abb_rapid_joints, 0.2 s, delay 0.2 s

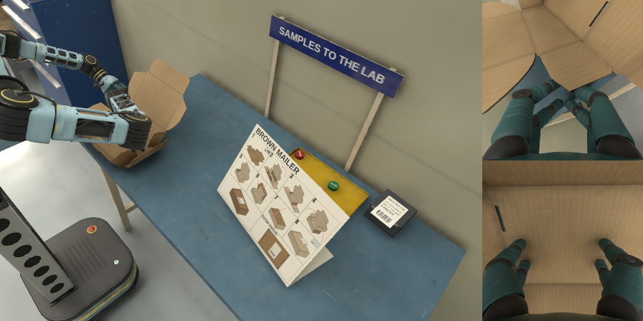R joints 60 19 -97 91 61 -75 -16, 392 -23 15, 0 0 -100, -5 100 0, 105, tips 19 -61 131, 19 61 131, -19 60 131, -19 -61 131. L joints 40 48 -69 63 136 -48 -76, 521 212 29, 25 -78 -57, -56 36 -74, 0, tips 18 6 131, 19 -10 131, -19 -6 131, -19 11 131. Torso joints 775. Base. Camera 18 -972 956, 51 45 -73, 71 -70 6
T_ROB_R: MoveAbsJ [60.4,19.4,-96.9,90.7,60.7,-74.8,-15.7], vmax, fine, tool0;
T_ROB_R: g_MoveTo 105.1;
T_ROB_R: Set_thumb [18.6,-60.8,130.8];
T_ROB_R: Set_index [18.6,60.5,130.6];
T_ROB_R: Set_middle [-18.6,60.3,130.9];
T_ROB_R: Set_ring [-18.6,-60.8,130.9];
T_ROB_L: MoveAbsJ [40.2,48.0,-68.9,62.9,136.5,-48.4,-76.0], vmax, fine, tool0;
T_ROB_L: g_MoveTo 0.0;
T_ROB_L: Set_thumb [18.5,5.7,130.9];
T_ROB_L: Set_index [18.6,-9.8,131.3];
T_ROB_L: Set_middle [-18.6,-6.1,131.0];
T_ROB_L: Set_ring [-18.6,11.0,131.3];
Set_torso [774.8];
Set_base [0.0,0.0,0.0];

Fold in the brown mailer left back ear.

T_ROB_R: MoveAbsJ [59.8,19.0,-97.3,89.3,60.5,-74.1,-16.2], vmax, fine, tool0;
T_ROB_R: g_MoveTo 90.1;
T_ROB_R: Set_thumb [19.0,-58.4,131.7];
T_ROB_R: Set_index [18.6,58.7,131.8];
T_ROB_R: Set_middle [-18.6,59.7,131.1];
T_ROB_R: Set_ring [-18.6,-57.2,131.9];
T_ROB_L: MoveAbsJ [34.8,55.9,-68.0,78.7,134.3,-43.2,-78.4], vmax, fine, tool0;
T_ROB_L: Set_thumb [18.5,2.4,130.0];
T_ROB_L: Set_index [18.6,-3.6,129.3];
T_ROB_L: Set_middle [-18.6,-1.4,129.7];
T_ROB_L: Set_ring [-18.6,5.2,130.0];
Set_torso [773.9];
